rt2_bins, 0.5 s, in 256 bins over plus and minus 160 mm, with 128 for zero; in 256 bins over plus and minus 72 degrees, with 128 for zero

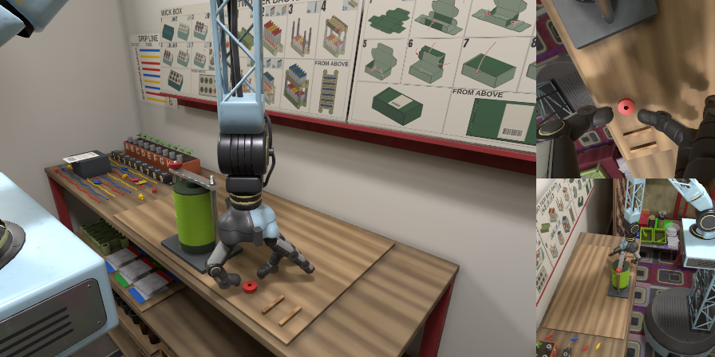R 477 10 818, 0 1 -100, 90 -43 0, 35, tips 0 -31 158, 30 124 157, 0 28 160, -30 124 157. Base. Camera 81 -400 1275, 69 62 -38, 66 -75 -2

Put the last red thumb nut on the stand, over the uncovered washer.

0 128 127 120 128 128 128 196 128 128 128 128 128 128 128 128 128 128 128 128 128 128 128
